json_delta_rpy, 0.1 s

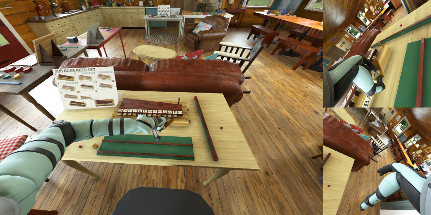R 451 -454 1309, 0 0 -100, 88 -48 0, 81, tips 13 -10 103, 18 89 104, 3 90 105. L 476 17 880, 12 -9 -99, -80 58 -15, 6, tips 14 -26 90, 15 -50 92, 6 -38 53. Base. Camera 104 3 1449, 69 4 -73, 6 -100 0

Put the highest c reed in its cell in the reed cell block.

{"left": {"position": {"x": -1.2, "y": -10.9, "z": -0.5}, "rotation": {"roll": 0.1, "pitch": -0.2, "yaw": 4.1}, "grip": 0.00}}
